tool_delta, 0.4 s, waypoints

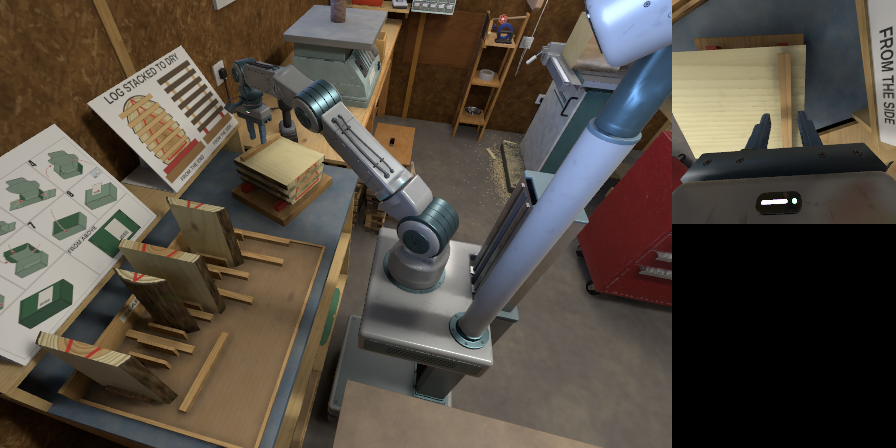R -259 631 991, 0 100 -1, -85 0 53, 38. Base. Camera 844, 1 73 68, 100 -2 0

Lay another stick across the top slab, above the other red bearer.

R553466491496500456500 B500500500
